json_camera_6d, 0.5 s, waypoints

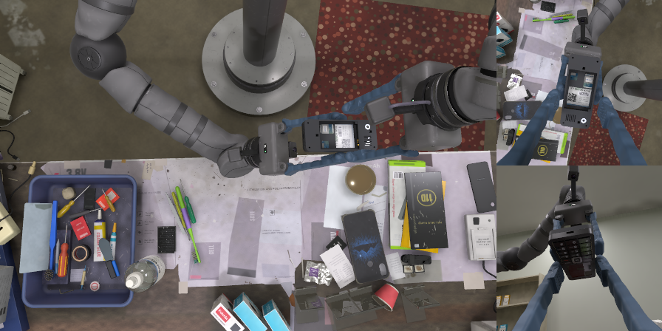R 150 -46 605, 72 -11 -69, 3 99 -12, 50. L 170 -53 557, -34 12 93, -3 -99 12, 61. Camera 901, 1 -12 -99
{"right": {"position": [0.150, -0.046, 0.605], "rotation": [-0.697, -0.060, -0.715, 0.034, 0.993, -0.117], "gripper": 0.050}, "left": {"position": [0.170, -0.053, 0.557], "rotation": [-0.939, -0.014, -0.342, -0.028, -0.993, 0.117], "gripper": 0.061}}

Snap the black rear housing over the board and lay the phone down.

{"right": {"position": [0.150, -0.046, 0.605], "rotation": [-0.696, -0.060, -0.715, 0.034, 0.993, -0.117], "gripper": 0.028}, "left": {"position": [0.156, -0.052, 0.555], "rotation": [-0.982, 0.016, -0.189, -0.039, -0.992, 0.121], "gripper": 0.033}}
